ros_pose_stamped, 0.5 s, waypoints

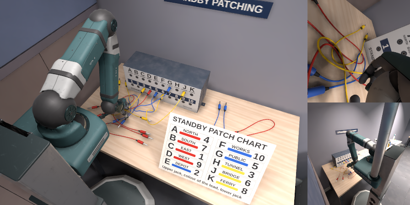R 415 27 61, 16 -29 -94, 88 48 0, 15, tips 17 26 106, 17 68 107, 6 44 74. Base. Camera -154 -431 963, 58 30 -76, 41 -91 -5
pose: {position: {x: 0.4148, y: 0.0266, z: 0.0612}, orientation: {x: 0.505, y: 0.847, z: -0.085, w: 0.144}}
gripper: {position: 0.0149}
thumb: {thumb_x: 0.0168, thumb_y: 0.0259, thumb_z: 0.1064}
index: {index_x: 0.0172, index_y: 0.0678, index_z: 0.1074}
middle: {middle_x: 0.0064, middle_y: 0.0439, middle_z: 0.0743}
base: {forward: 0.0000, left: 0.0000, turn_left: 0.000}

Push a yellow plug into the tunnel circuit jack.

pose: {position: {x: 0.4460, y: -0.0411, z: 0.0366}, orientation: {x: 0.581, y: 0.795, z: -0.088, w: 0.150}}
thumb: {thumb_x: 0.0168, thumb_y: 0.0258, thumb_z: 0.1064}
index: {index_x: 0.0170, index_y: 0.0678, index_z: 0.1074}
middle: {middle_x: 0.0056, middle_y: 0.0439, middle_z: 0.0740}
